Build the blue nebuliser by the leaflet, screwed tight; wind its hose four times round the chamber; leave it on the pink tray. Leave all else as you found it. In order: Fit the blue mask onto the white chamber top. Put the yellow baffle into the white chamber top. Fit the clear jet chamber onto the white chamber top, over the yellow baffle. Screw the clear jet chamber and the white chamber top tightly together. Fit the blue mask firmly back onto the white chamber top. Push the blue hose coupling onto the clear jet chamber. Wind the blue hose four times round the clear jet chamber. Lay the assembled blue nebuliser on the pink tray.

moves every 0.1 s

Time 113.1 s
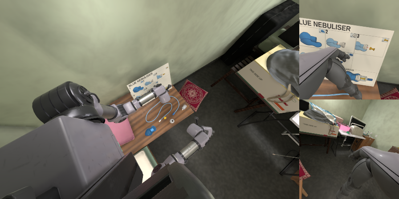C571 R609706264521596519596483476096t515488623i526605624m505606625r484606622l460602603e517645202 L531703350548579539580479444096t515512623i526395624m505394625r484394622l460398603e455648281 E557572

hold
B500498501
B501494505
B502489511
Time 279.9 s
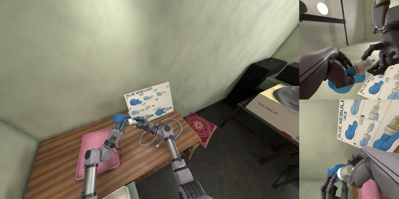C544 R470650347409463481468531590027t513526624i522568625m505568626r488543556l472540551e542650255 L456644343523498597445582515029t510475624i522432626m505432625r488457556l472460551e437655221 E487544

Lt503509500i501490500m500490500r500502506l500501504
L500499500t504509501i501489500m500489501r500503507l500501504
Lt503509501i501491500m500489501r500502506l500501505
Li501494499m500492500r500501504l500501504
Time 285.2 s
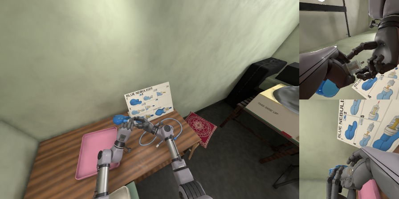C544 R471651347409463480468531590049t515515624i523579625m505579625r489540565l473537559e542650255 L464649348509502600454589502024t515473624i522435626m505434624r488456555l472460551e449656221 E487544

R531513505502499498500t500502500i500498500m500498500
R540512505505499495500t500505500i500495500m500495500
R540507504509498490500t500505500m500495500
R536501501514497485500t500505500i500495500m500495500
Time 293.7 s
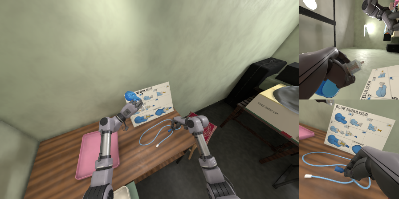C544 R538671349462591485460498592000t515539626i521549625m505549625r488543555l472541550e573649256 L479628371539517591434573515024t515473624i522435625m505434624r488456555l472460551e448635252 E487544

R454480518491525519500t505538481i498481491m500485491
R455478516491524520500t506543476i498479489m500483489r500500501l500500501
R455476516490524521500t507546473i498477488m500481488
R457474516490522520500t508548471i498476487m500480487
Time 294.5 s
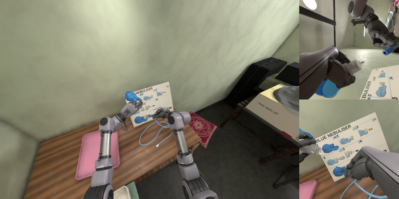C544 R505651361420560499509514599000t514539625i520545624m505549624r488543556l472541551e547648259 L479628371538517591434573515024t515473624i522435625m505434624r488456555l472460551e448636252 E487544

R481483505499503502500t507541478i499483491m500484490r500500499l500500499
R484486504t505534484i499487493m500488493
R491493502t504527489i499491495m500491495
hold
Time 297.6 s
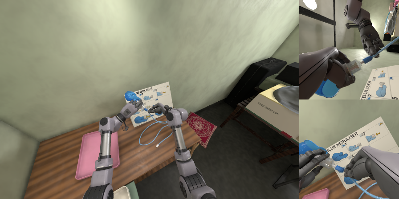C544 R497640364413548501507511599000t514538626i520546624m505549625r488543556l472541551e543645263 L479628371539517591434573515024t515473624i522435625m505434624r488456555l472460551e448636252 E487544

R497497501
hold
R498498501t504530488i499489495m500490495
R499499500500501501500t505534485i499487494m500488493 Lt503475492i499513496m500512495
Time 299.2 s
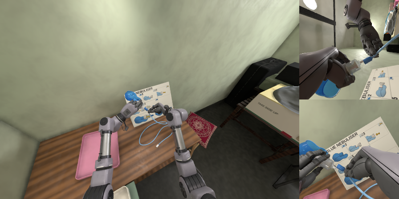C544 R498640364412548501507511599000t513540626i520545624m505548624r488543556l472541551e543645262 L479628371539517591434573515021t515472623i522437625m505435623r488456555l472460551e448635252 E487544

Rt505531486i499489495m500489494r500501498
Rt504527489i499491496m500491495r500500499
R500501500
Rr500500501
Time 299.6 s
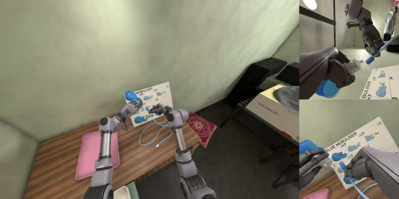C544 R498641364412548501507511599000t513539626i520545624m505549625r488544554l472541550e544646262 L479628371539517591434573515021t515472623i522436625m505435624r488456555l472460551e448636252 E487544

Rr500500501l500500501
hold
hold
R500499499504495498500
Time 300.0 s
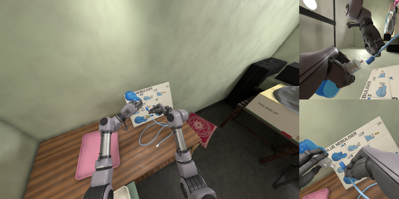C544 R498642364412548501507511599000t513539626i520545624m505549625r488544555l472541551e544646262 L479628371539517591434573515021t515472623i522436625m505435624r488456555l472460551e448636252 E487544

R499499499508490497500
R500499499511488497500
R500499499511488497500
R499498498511488497500
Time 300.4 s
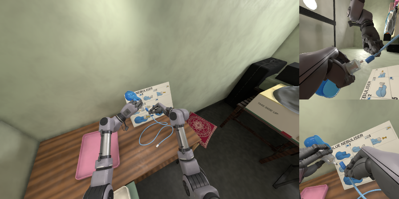C544 R498641363415552495492498600000t513539626i520545624m505549625r488544555l472541551e548645264 L479628371539517591434573515021t515472623i522436625m505435624r488456555l472460551e448636252 E487544

R498498499510488497500
R498498499510488497500
R498498499510489498500t504527489
R500499499506493499500
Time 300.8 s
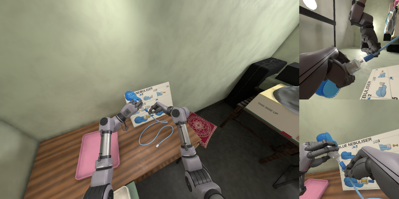C544 R497641362418557489476484596000t513539626i520545624m505549625r488544555l472541551e551643267 L479628371539517591434573515021t515472623i522436625m505435624r488456555l472460551e448636252 E487544

hold
R500500500
R499500500500500500500
hold
R499499501501499499500
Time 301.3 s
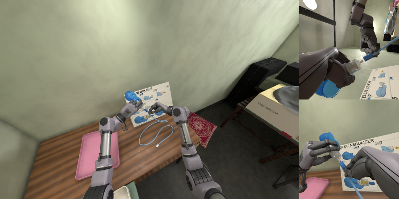C544 R497641362419557488473482595000t513539626i520545624m505549625r488544555l472541551e551643267 L479628371539517591434573515021t515472623i522436625m505435624r488456555l472460551e448636252 E487544

R498499502501498498500
R497499502502498498500
R498499502501498498500
hold
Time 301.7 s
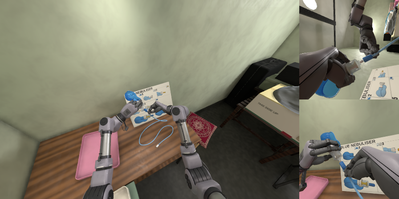C544 R497641363421559487470481594000t513539626i520545624m505549625r488544555l472541551e550641269 L479628371539517591434573515021t515472623i522436625m505435624r488456555l472460551e448636252 E487544

hold
R500501500
hold
hold
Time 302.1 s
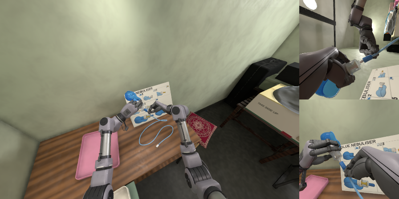C544 R497641363421560486470482594000t513539626i520545624m505549625r488544555l472541551e550641269 L479628371539517591434573515021t515472623i522436625m505435624r488456555l472460551e448636252 E487544

hold
R499499500
hold
R499498500
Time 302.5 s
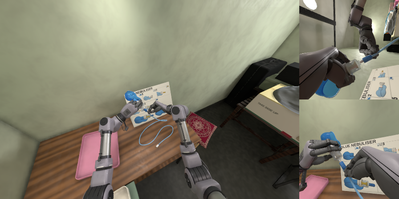C544 R496640363421560486470482594000t513539626i520545624m505549625r488544555l472541551e550641269 L479628371539517591434573515021t515472623i522436625m505435624r488456555l472460551e448636252 E487544

R499499501
R498498501
hold
R498498500
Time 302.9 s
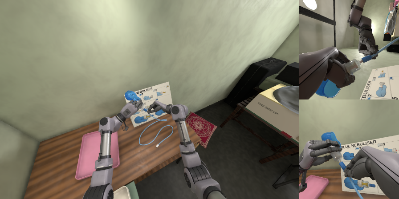C544 R496640363421560486470482594000t513539626i520545624m505549625r488544555l472541551e549641269 L479628371539517591434573515021t515471623i522437625m505435624r488456555l472460551e448635252 E487544

R498498500
Rt505529487i499489495m500490494
Rt505534485i499487494m500487493 Lt504470488i499517494m500516492
Rt506538481i499485492m500486491 Lt505466485i499519493m500518491
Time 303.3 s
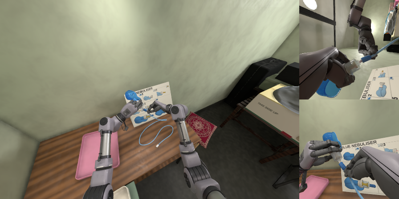C544 R496640363421560486470482594000t513539626i520545624m505548624r488544555l472541551e549640269 L479628371539517591434573515021t514471623i522437625m505435624r488456555l472460551e448635252 E487544

Rt507542478i499483491m500484490 Lt505462483i498521492m500520490
Rt508545474i498481489m500482488 Lt506461482i498522492m500521490
Rt509547472i498480489m500481488 Li498522492m500522490
Rt508544475i499482490m500482489 Lt505466484i499519493m500518491
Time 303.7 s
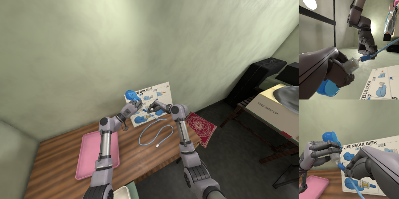C544 R495639363421560486470482594000t513540626i520545624m505548624r488544555l472541551e549640269 L479628371539517591434573515014t515468622i522440624m505438623r488456555l472460551e448635252 E487544

Rt506537482i499486493m500486492l500500499 Lt504473489i499515495m500514494
Rt505530487i499490495m500490494 Lt504474490i499513495m500513494
R502502500t504527489i499491496m500491495
R506506499 Li499514496
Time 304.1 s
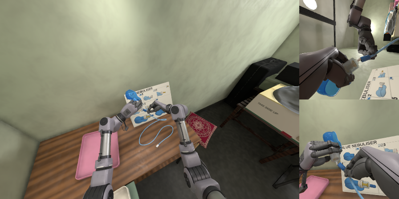C544 R495639363421560486470482594000t513539626i520545624m505548625r488544555l472541550e549640269 L479628371539517591434573515015t515469623i522440624m505438623r488456555l472460551e448635252 E487544

R509509498l500500501
R510510497
R507507497
hold
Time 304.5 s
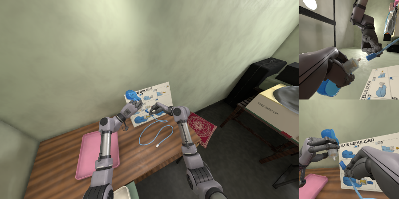C544 R499643362421560486470482594000t513539626i520545624m505548625r488544555l472541551e552642268 L479628371539517591434573515015t515469623i522439625m505438623r488456555l472460551e448636252 E487544

R501500500
hold
hold
hold
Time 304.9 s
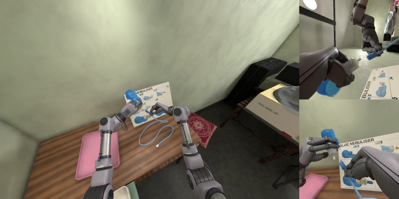C544 R499643362421560486470482594000t513539626i520545624m505548625r488544555l472541551e552642268 L479628371539517591434573515015t515469623i522439625m505438623r488456555l472460551e448636252 E487544

hold
hold
hold
R510509497501499499500 L485515489489504504500
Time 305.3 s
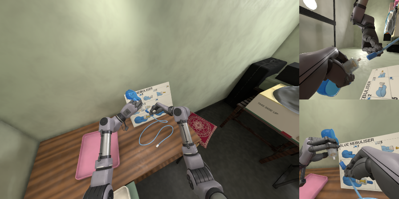C544 R499643362421560486470482594000t513539626i520545624m505548625r488544555l472541551e552642268 L479628371539517591434573515015t515469623i522439625m505438623r488456555l472460551e448636252 E487544

R520518494502498497500 L469530477477507509500
R526521490504496494500t505530487i499490495m500490494 L460539470471507511500t504472489i499516494
R526517488507493491500t504527489i499491496m500491495 L460538471471504510500t504468486i499519492m500516492
R527513488510489486500 L458537472471501509500t505464483i498520491m500518491
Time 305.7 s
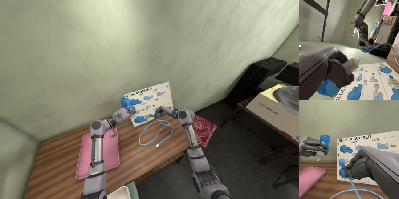C544 R509650358427567486463479591000t514539626i520546624m505548625r488544555l472541551e560644265 L465643360541551575425566496015t514469623i522440625m505438623r488456555l472460551e442640246 E487544

R527512487511486483500t505529487i499489495m500490494 L458535471471499509500t506462482i498520492
R529514485512483482500 L455534469471496509500m500519490
R530517484512482482500t505534485i499487494m500488493 L455531470472494509500
R533519484512481482500t506538481i499485492m500486491 L455531469472491509500
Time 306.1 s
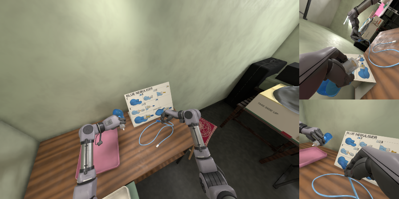C544 R521657352449585485439477576000t514539626i520545624m505548624r488544555l472541551e567644264 L447658346530581550419549469013t514468623i522441624m505440623r488456555l472460551e434643242 E487544

R532520485511481483500t507542478i499483491m500484490 L456528469474489508500
R534523485511479483500t508545474i498481489m500482488 L454526467474486508500
R534526484510479484500t509548470i498479488m500480487 L454524466475485509500
R533528484509479485500t508546473i498481489m500482488 L456522468477484509500
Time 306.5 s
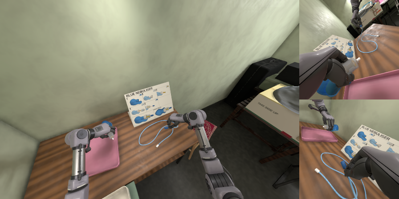C544 R536667346475596489416484552000t514540625i520545624m505548624r488544555l472541551e574644263 L427669332513597521423524441013t514468623i522441624m505440623r488456555l472460551e428645237 E487544

R533530485508479486500t507542477i499483491m500484490 L459523469478483508500
R528531488506482489500t506535483i499487493m500487492l500500499 L468524475483486506500
R522531491505486492500t504528488i499490495m500491495 L477526482488489505500
R513529495503491495500t504527489i499491495 L488528490493494503500
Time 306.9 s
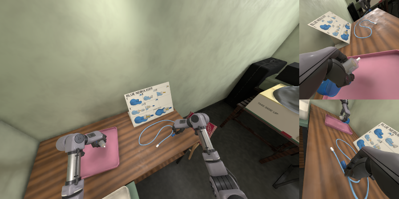C544 R548679341492600494404494528000t514540626i520546624m505548624r488544555l472541550e577645261 L413679321503600499436501423013t514468623i522441624m505440623r488456555l472460551e424647232 E487544

R506526497 L495528495t505466485i499517494m500515492
R501524499500499499500i499490496l500500501 L498526499t505467485
R500521500 L500523500500500501500t504471488i499515495m500513493
R500518500 L500518500t505470487m500514493
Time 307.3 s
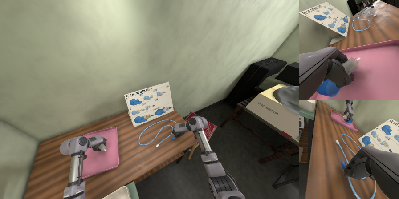C544 R550690340495600495403496525000t514540626i520546624m505548624r488544555l472541551e576646260 L412690319501600496438498422014t514468623i522440625m505439623r488456555l472460551e425648231 E487544

R500513501t504526490m500492496 L501513500t503479493i499511497m500510496
R500508500t503517493i500498499m500499498r500498502l500499502 L500507500t501493498i500504499m500503499
Rt501498498i501513502m500512501r500499505l500499504 Lt499500500i500501500m500500499
Rt501484499i502522501m500521501r500497507l501497507 Lt500500499i500500499m500500499
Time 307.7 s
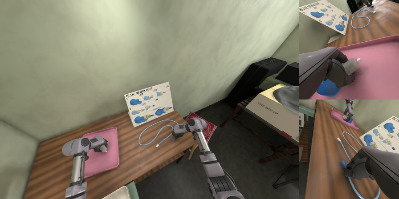C544 R550693340495600495403496525000t514541625i521549625m505552624r488542558l472540553e575646260 L412693319501600496438497422018t514471623i522439625m505438624r488456555l472460551e426648231 E487544

Rt502481500i502520501m500520501r500499506l500499505 Lt500499499m500500499
Rt501485500i501514500m500512500r500499505l500499504 Lt501499500i500499500
Rt500495500m500504500r500499504l500499502 L500500500t500501500i500497500m500498500
Lt501506501i501490501m500493501r500501503l500501502
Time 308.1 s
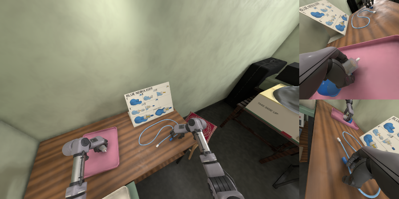C544 R550693340495600495403496525032t515523624i523570626m505571625r489540565l473538559e575646260 L412693320501600496438497422020t514472623i522438625m505436624r488456555l472460551e426648231 E487544

Rr500500501 Lt501512501i501487500m500487501r500501505l501502505
Lt501513501i501487501m500482501r500501505l501502506
Lt500512500i501488500m500486500r500501505l500501505
Lt500507500m500493500r500501505l500500504
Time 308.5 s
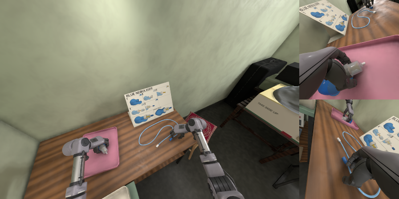C544 R550693340495600495403496525032t515523624i523570626m505571625r489540566l473537559e575646260 L412693320501600496438497422050t515485624i523422625m505419625r488458561l473462557e426648231 E487544

Lm500499500r500501504l500500502
Lr500502503
R500498500 L500499500
R500490500 L500492500r500501501
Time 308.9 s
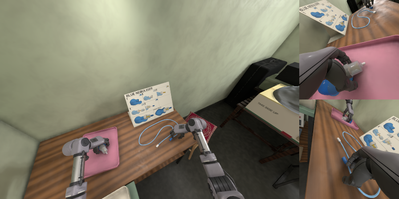C544 R550693340495600495403496525032t515523624i523571626m505571625r489540566l473537559e575646260 L412693320501600496438497422057t515489624i524418625m505417625r489460566l473462559e426648231 E487544

R500483501500502500500 L500485500500500499500
R502480502499506500500 L500482501499499498500
R503484503498510500500 L500483501497499496500
R504488505497515501500 L500485500495498492500
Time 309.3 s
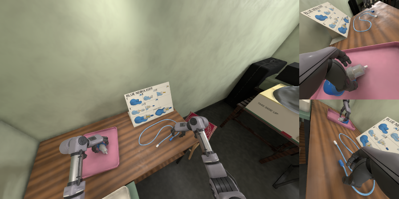C544 R550686341495600494405497532032t515523624i523571626m505571625r489540566l473537559e577646259 L412687320504600494438498421057t515489624i524418625m505417625r489460566l473462559e424647232 E487544

R504492506497519501500 L500487500493498489500
R504494506497521500500 L499490500491497487500
R505495506497522500500 L500490501490497485500
R505494507497522500500 L500491501490496484500
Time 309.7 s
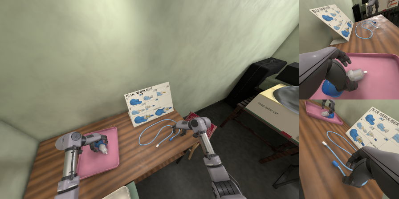C544 R552683343492599492418498558032t515523624i523571626m505571625r489540566l473537559e579647256 L413682319522596483441499419057t515489624i524418625m505417625r489460566l473462559e419642237 E487544

R505495506497520500500 L500491501491496486500
R503497503498513500500 L500494500494498491500
L500497500498499496500
R500500500500501500500
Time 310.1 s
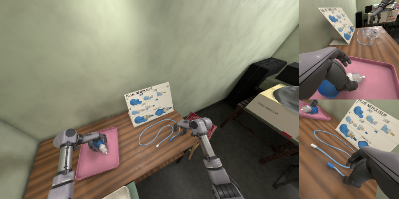C544 R553682345490599490431500572032t515523624i523571626m505571625r489540566l473537559e579648254 L413679319535590476444500417057t515489624i524418625m505417625r489460566l473462559e416638240 E487544

hold
hold
L492499505504503501500
L484498511508505503500
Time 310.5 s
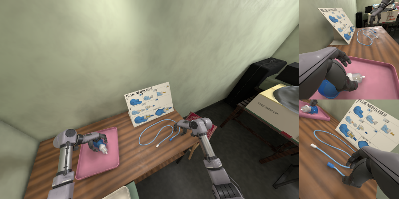C544 R553682345490599490431500573032t515523624i523571626m505571625r489540566l473537559e579649254 L413680320535591477443501418057t515489624i524418625m505417625r489460566l473462559e415637240 E487544

L478496514510507504500
L479497514510507503500
L479497514510507503500
L481497513509506503500
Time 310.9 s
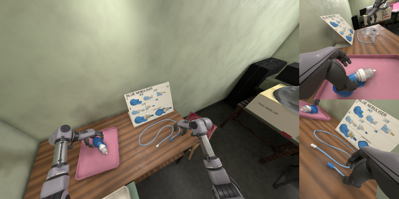C544 R553682345490599491431500573032t515523624i523571626m505571625r489540566l473537559e579649254 L404678326529595487435510425057t515489624i524418625m505417625r489460566l473462559e411629246 E487544

L488498508506504503500
hold
hold
hold
